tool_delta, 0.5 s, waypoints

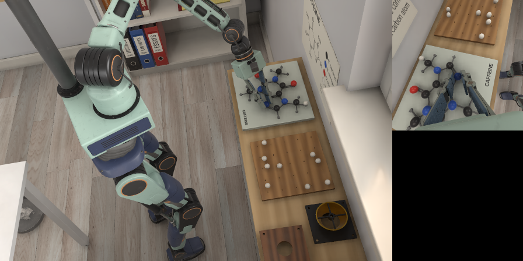R 51 1213 946, 30 87 -39, -81 2 -58, 21. Base. Camera 1260, -13 81 57, 99 16 0

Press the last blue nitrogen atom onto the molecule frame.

R501500498499501499515 B500500500
